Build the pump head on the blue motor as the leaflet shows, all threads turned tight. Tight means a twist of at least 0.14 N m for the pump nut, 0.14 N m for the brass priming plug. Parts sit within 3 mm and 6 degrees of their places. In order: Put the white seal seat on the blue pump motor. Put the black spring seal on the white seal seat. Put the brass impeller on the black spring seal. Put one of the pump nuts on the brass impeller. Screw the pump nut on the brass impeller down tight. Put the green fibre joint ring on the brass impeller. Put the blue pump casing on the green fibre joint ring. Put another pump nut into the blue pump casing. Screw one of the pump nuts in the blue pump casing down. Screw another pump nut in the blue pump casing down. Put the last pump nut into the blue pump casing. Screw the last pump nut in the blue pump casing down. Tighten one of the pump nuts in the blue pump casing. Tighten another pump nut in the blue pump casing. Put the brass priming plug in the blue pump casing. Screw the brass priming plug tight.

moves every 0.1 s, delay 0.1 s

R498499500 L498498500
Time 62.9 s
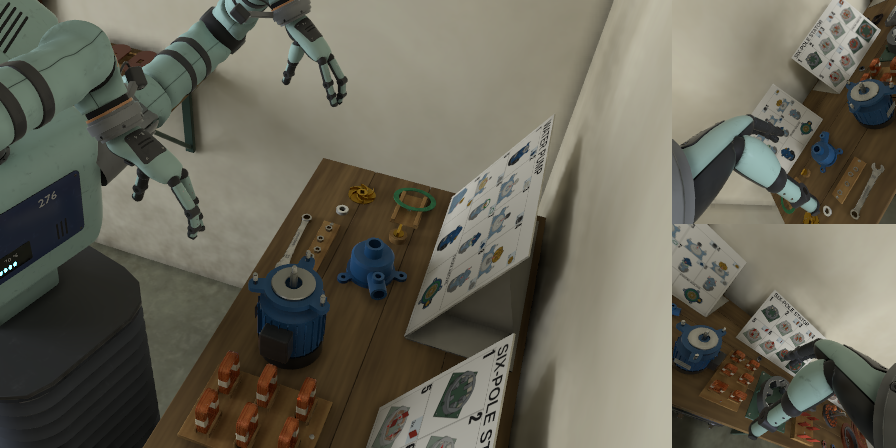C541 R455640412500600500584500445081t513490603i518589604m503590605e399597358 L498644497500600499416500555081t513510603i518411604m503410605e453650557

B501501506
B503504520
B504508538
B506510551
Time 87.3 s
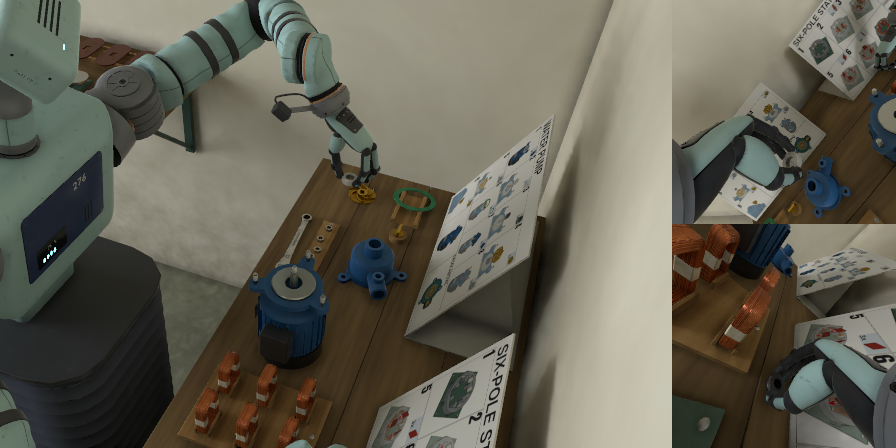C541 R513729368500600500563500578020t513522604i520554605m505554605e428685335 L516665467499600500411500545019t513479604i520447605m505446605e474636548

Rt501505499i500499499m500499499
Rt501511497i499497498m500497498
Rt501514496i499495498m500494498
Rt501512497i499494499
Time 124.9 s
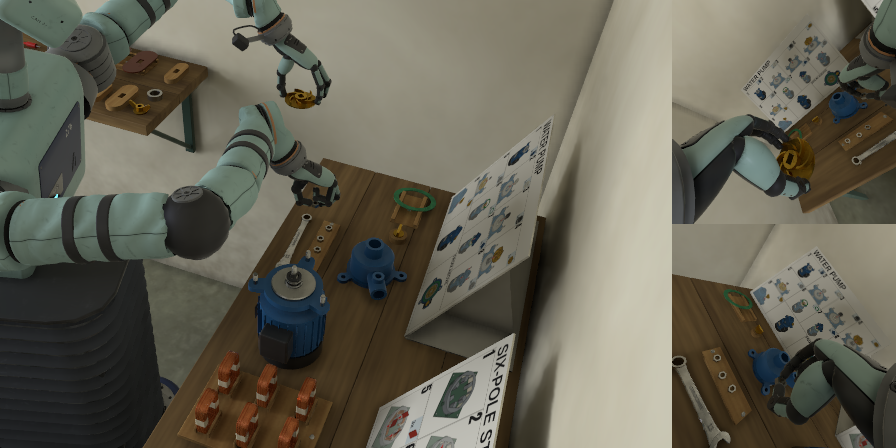C541 R504691484500600500600500501004t514527590i515548591m505538554e462640410 L493666527500600500401500517054t513493604i520427605m505427606e429634593

R498445497499499500500
R497449492
R496456482500499500500
R493467470500498500500
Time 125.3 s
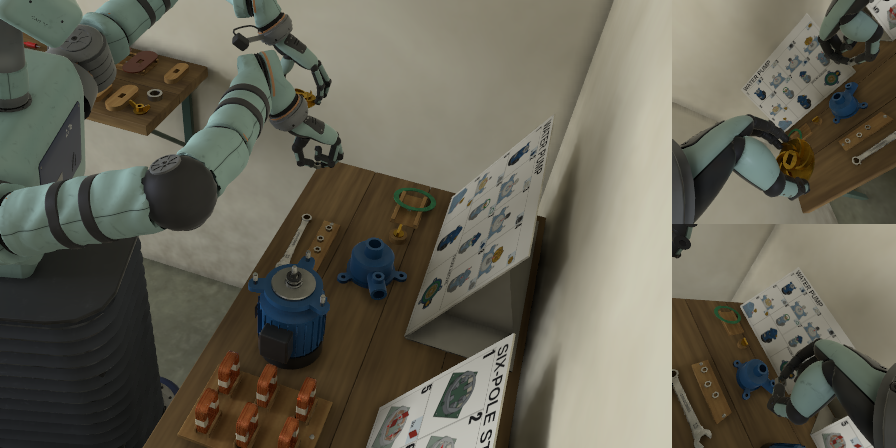C541 R503669480500600500600500503004t514527590i515548591m505538554e458628407 L493666528500600500401500517054t512493604i520427605m505427606e429634593

R490479457
R489489449500499501500
R488496445500499501500
R488500445500498501500
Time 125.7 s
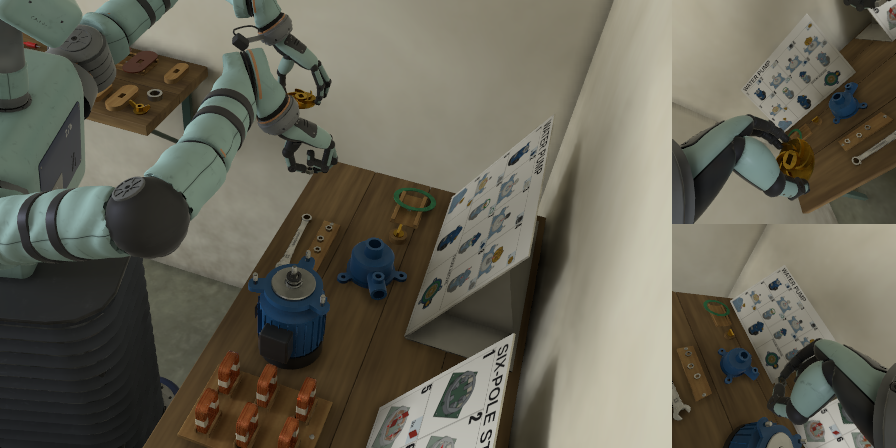C541 R499664459500600500600500505004t514527590i515548592m505538554e451626387 L493666527500600500401500517054t512493604i520427605m505427606e429634593

R488501445
R487501445499499500500
R487502446499499500500
R488502446499499501500
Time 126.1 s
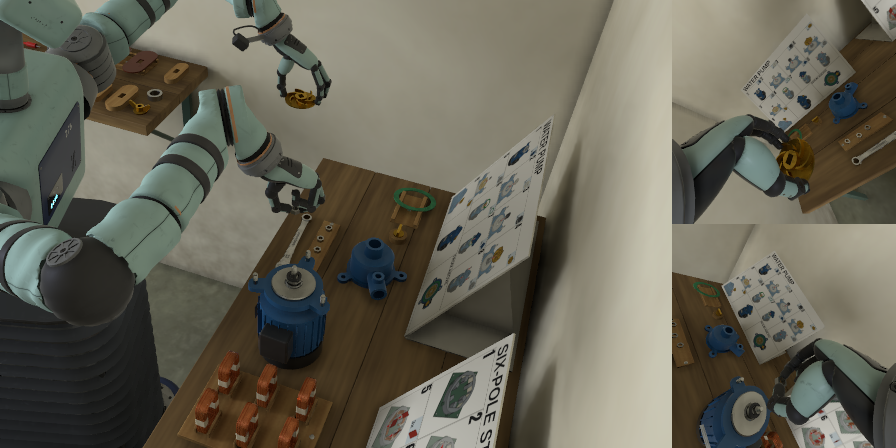C541 R494664436501600500600499508004t514527590i515548592m505538554e439630366 L493665527500600500401500517054t512493604i520427605m505427606e429634593

R488501445499499501500
R489501448500498501500
R490502455
R492501469
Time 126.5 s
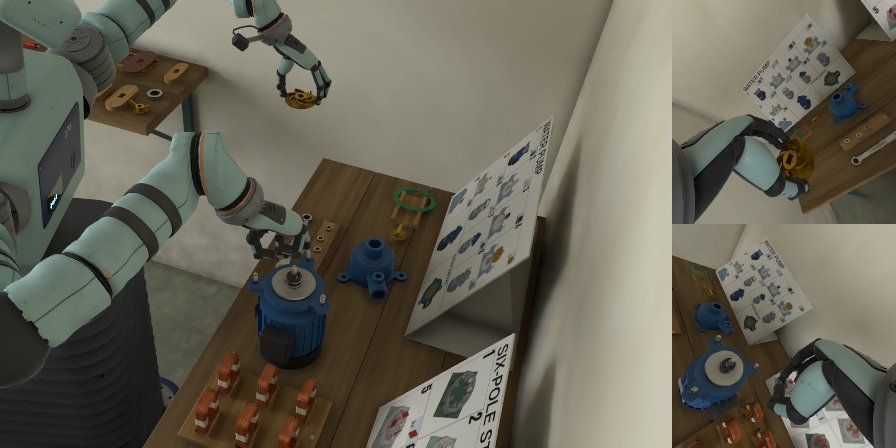C541 R490665413500600501599500510004t514527590i515548592m505538554e422634351 L493665527500600500401500517054t512493604i520427605m505427606e429634593

R496499487
hold
hold
R499499501499500500500
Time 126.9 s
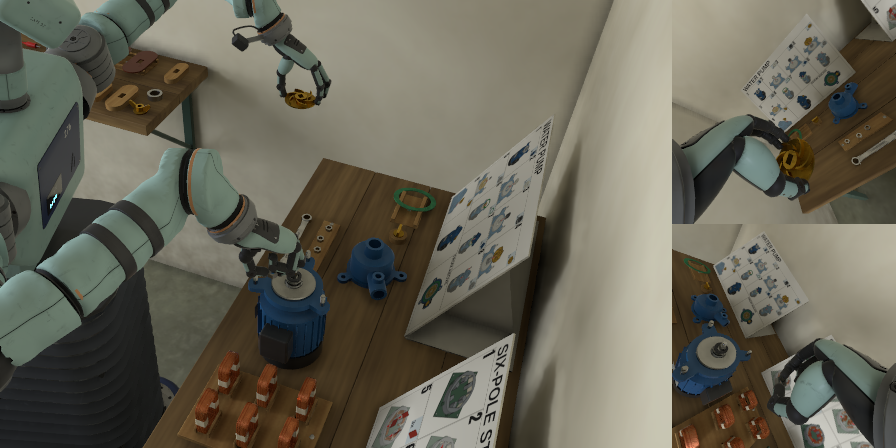C541 R490665410500600500600500510004t514527590i515548592m505538554e419634350 L494666527500600500401500517054t512493604i520427605m505427606e429634593

hold
Lt501488499i499506500m501506499
B497498495
B490492482
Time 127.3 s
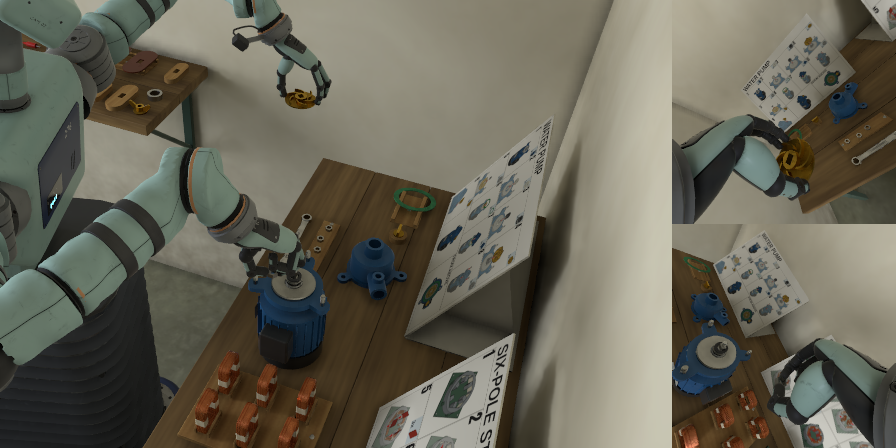C541 R489666409500600499600500509004t514527590i515548592m505538554e418634349 L494666526500600500402500518054t512493604i520427605m506427605e430634592

B482487468
B479485464
B484488472
hold
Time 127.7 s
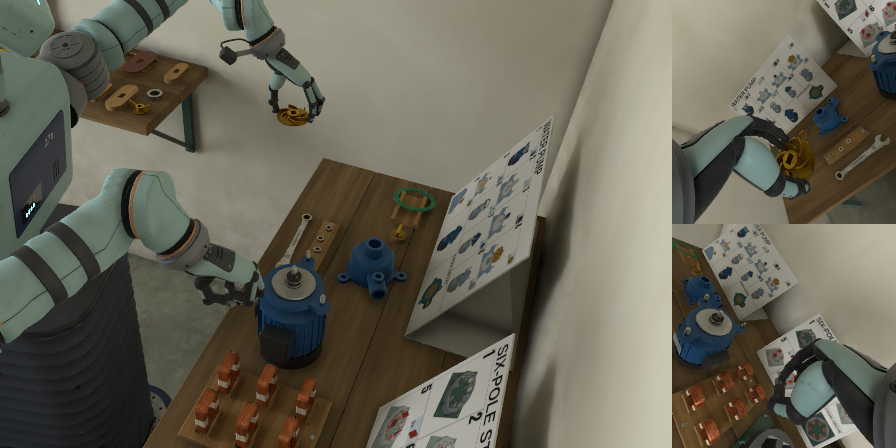C541 R472665392501600500600499500004t514527590i515548592m505538554e398634340 L488664508501600501404501527054t513493604i520427605m506427605e432634581

hold
hold
hold
hold
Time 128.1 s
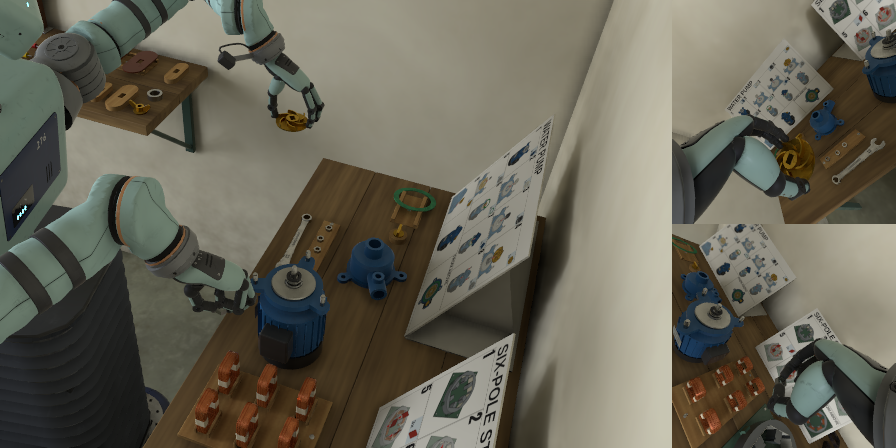C541 R475666394499600499600501500004t514527590i515548592m505538554e398634340 L491667510499600500404499527054t513493604i520427605m506427605e433634581

hold
hold
hold
hold
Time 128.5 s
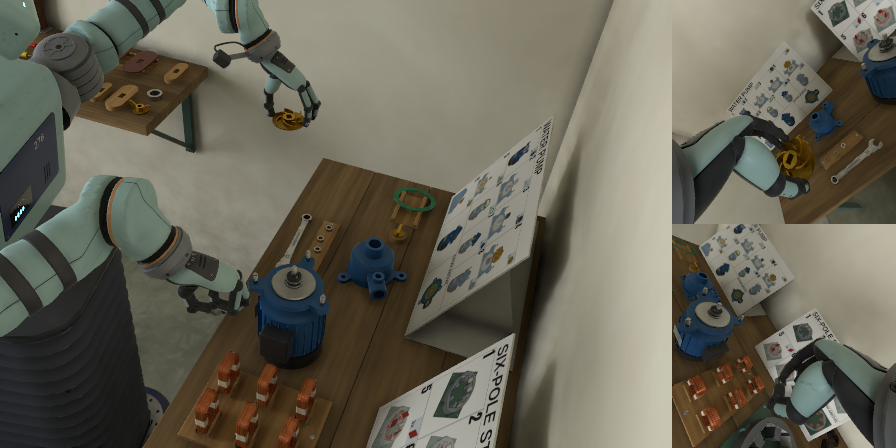C541 R473665392500600500600500500004t514527590i515548592m505538554e398634340 L489665508500600500404500527054t513493604i520427605m506427605e433634581

hold
L500498485500505500500
L499497467500510500500
L501497454500511500500
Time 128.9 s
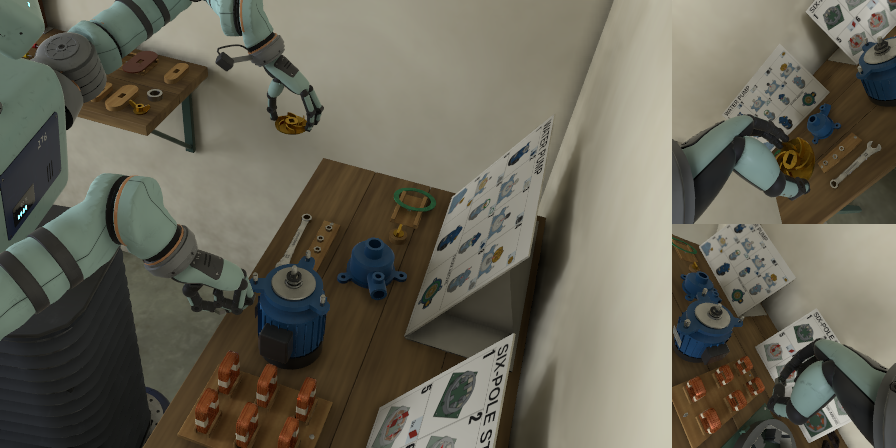C541 R474665393500600499600500500004t514527590i515548592m505538554e398634340 L490665502500600500406500534054t513493604i520427605m506427605e438634577

L503498447500511499500
L504498445499511499500
L503498446499511500500
Rt500503499i501496497 L502498446499511500500
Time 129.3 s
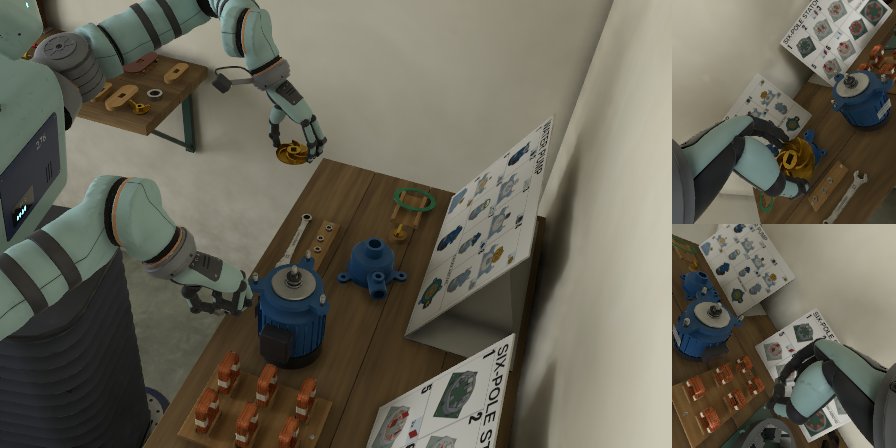C541 R474666392500600499600500500004t514527590i515548592m505538554e398634340 L493665478499600501413499550054t513493604i520426605m506427605e451635560

L502498446499511499500
L502498446499511499500
L503500446499511499500t502488499
L503503446499511499500
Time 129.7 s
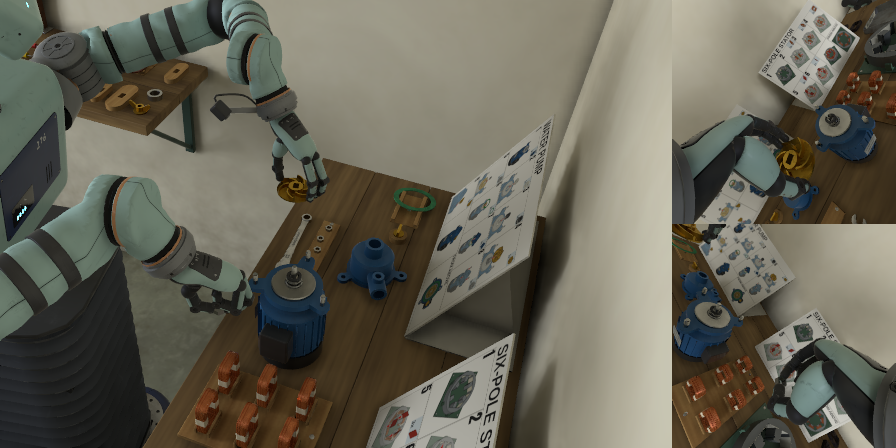C541 R474665392500600499600500500004t514526590i516548591m505538554e398634340 L495666453499600501423499564054t513493604i520426605m506427605e460636540

L503506449499512499500
L502513459499512499500
L501519473499510499500
L500516488499506500500
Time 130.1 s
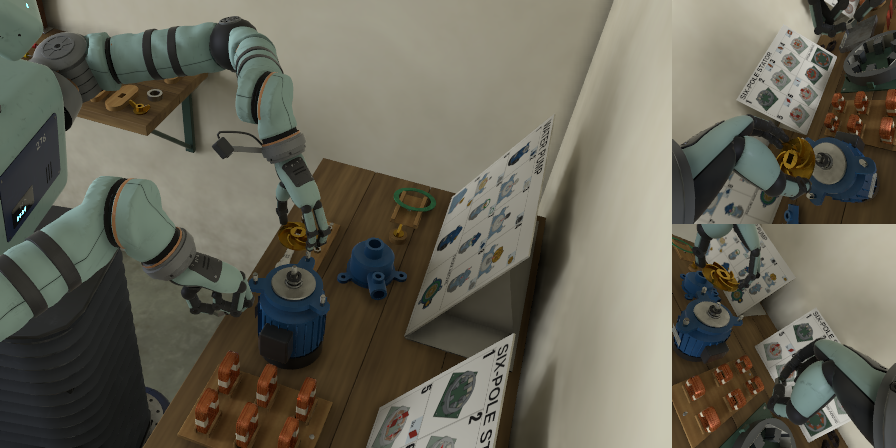C541 R474666392500600500600500500004t514526590i516548591m505538554e398634340 L496672435500600501435499576054t514493604i520426605m506427605e463642523

L500510498
L499504501t499488499
L498501502499500499500
hold
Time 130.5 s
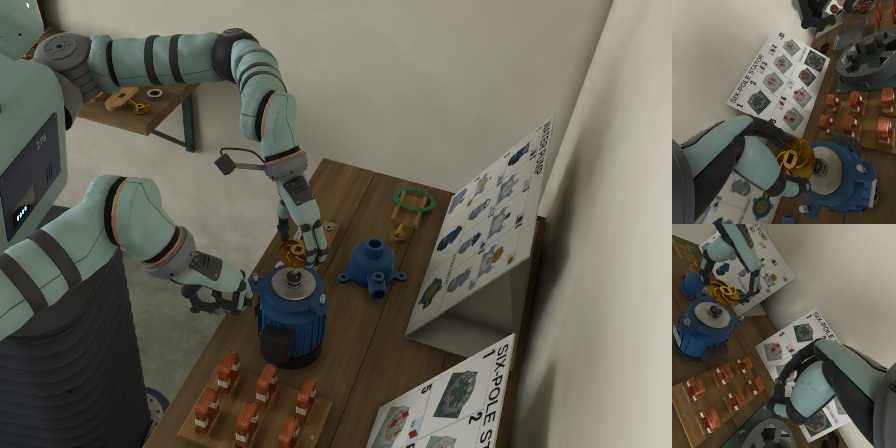C541 R474665392500600499600500500004t514526590i516548591m505538554e398634340 L496675434500600500436500577054t513493604i520426605m506427605e464645523

L499498501
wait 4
L499498502
L499498503
hold
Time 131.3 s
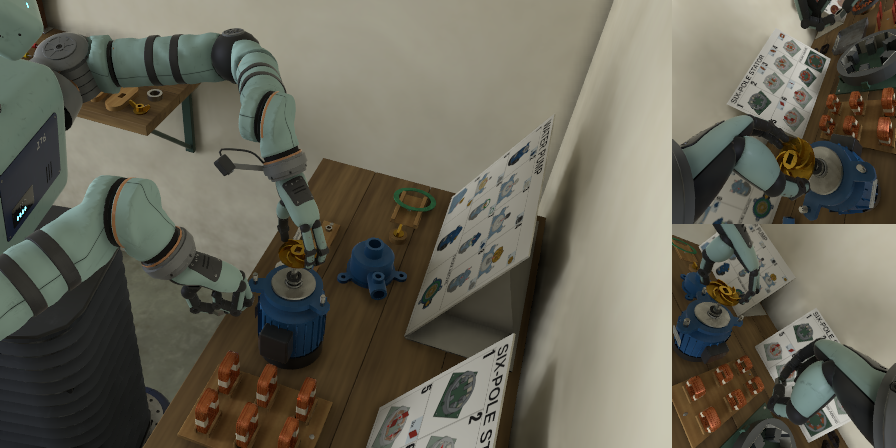C541 R474666392500600500600500500004t514526590i516548591m505538554e398634340 L496675434500600500436500577054t513493604i520426605m506427605e464645524

hold
hold
L498500501
L497503500501501501500
L496507499
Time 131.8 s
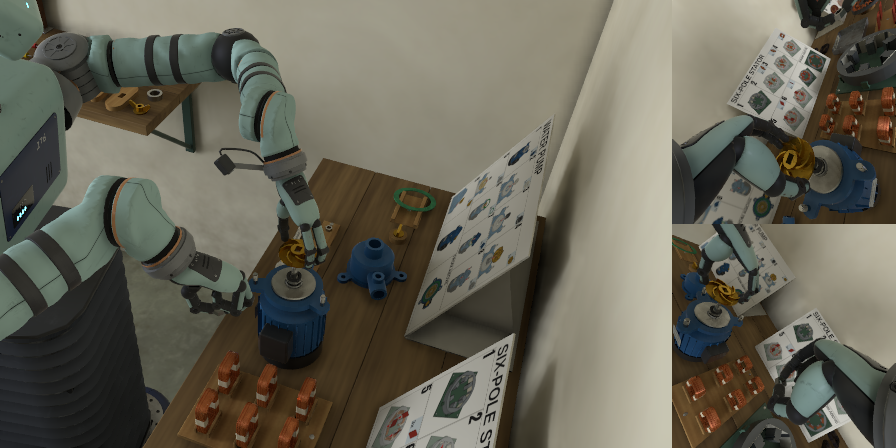C541 R474666392500600500600500500004t514526590i516548591m505538554e398634340 L496676434500600500436500577054t513493604i520426605m506427605e464645523

L496510499501501500500
L497508500
L499504501
L499501501
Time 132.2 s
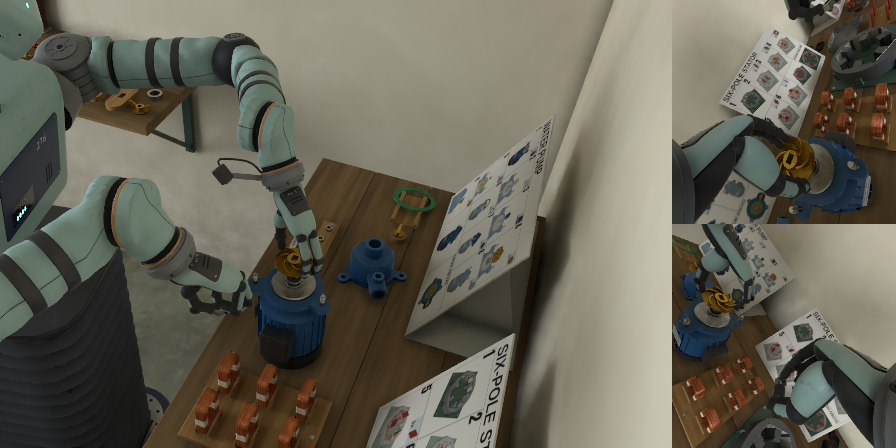C541 R474666392500600500600500500004t514526590i516548591m505538554e398634340 L495680433499600501437498578054t513493604i520426605m506427605e464647523

hold
hold
L499498502
L499500502
L499502501
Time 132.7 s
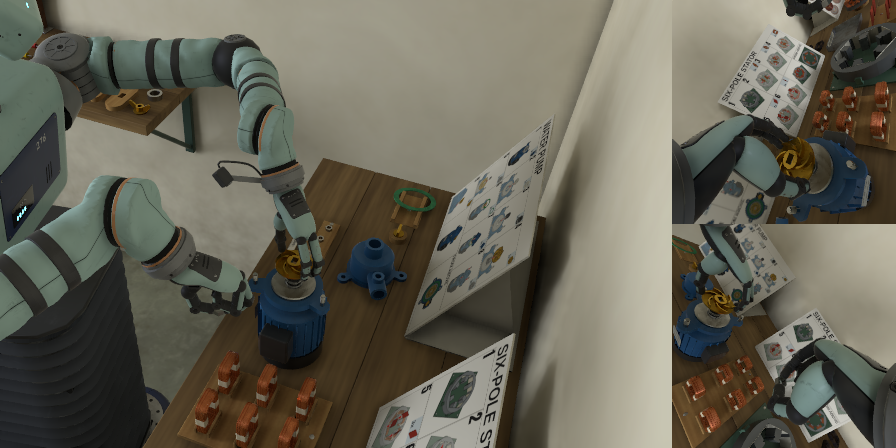C541 R474666392500600500600500500004t514526590i516548591m505538554e398634340 L495681433499600501437499578054t513493604i520426605m506427605e464648523

L499504501
L499504501
L499503501
L499503502
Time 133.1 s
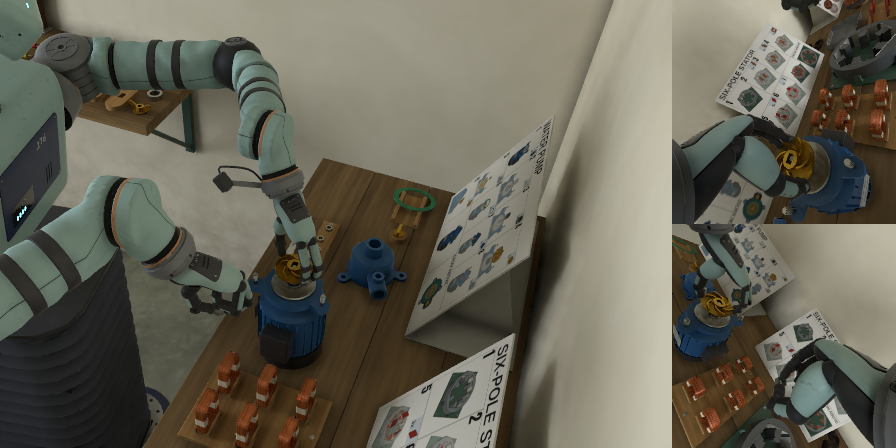C541 R474666392500600500600500500004t514526590i516548591m505538554e398634340 L495683433499600501437498578054t513493604i520426605m506427605e464649523

L499504502
L499504501
L499504501
L499504502
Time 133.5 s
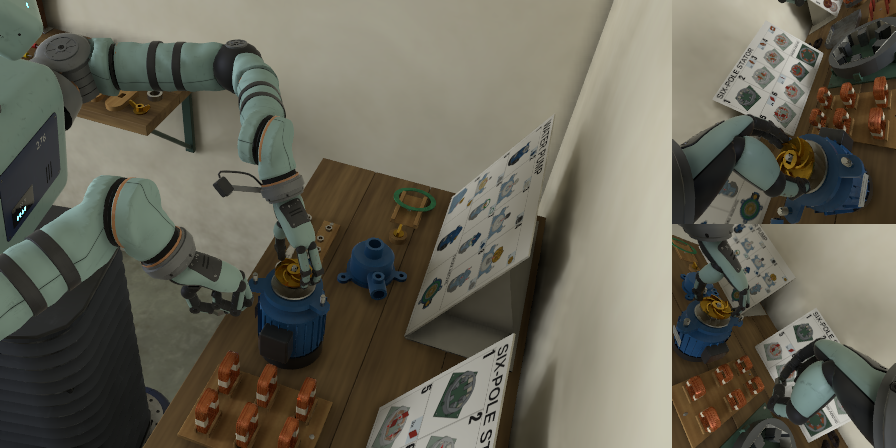C541 R474666392500600500600500500004t514526590i516548591m505538554e398634340 L495686433499600501437499578054t513493604i520426605m506427605e465650523

L499501502
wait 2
Lt500494500i500503500m500503499
Lt500501500i500501500m500501500
Li500499500m500499500
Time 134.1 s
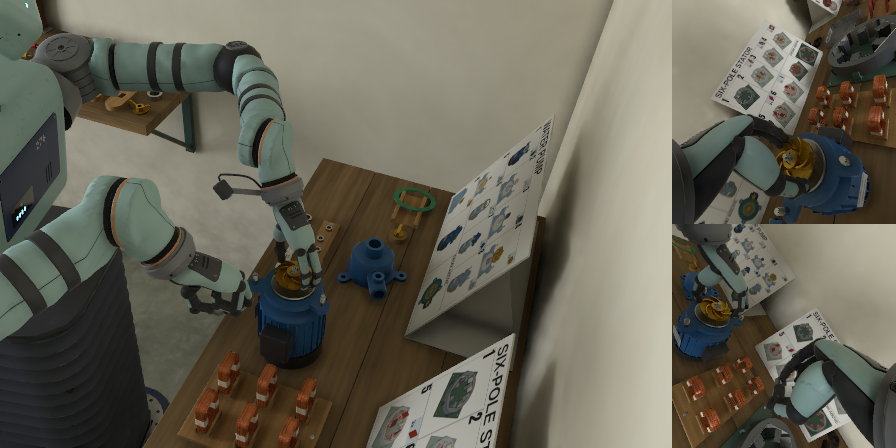C541 R474666392500600500600500500004t514526590i516548591m505538554e398634340 L495686433499600501437499578054t513493604i520426605m506426605e465651523

Lt500502500i500498500m500498500
Lt500502500i500498500m500498500
Lt500503500i500497500m500497500
Lt500509500i500493500m500493500
Lt500508500i500495500m500494500
Lt500505500
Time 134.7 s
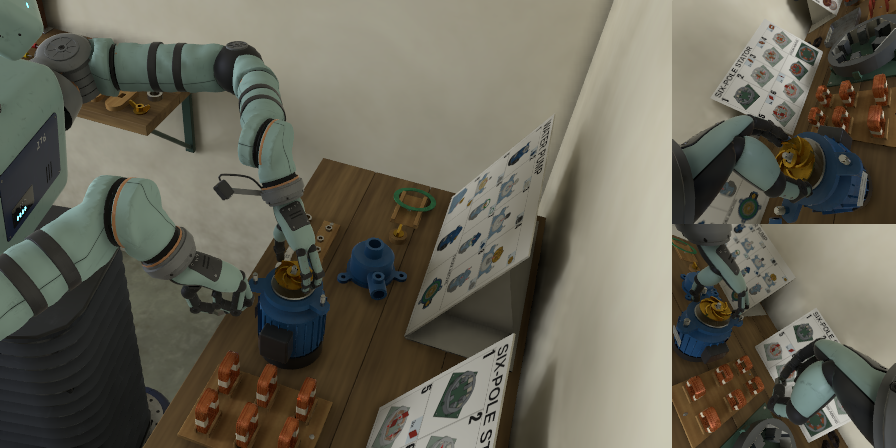C541 R474666392500600500600500500004t514526590i516548591m505538554e398634340 L495686433499600501437499578068t513500604i520419605m506420605e465651523

Lm499499500
hold
hold
L499478503
L499457507
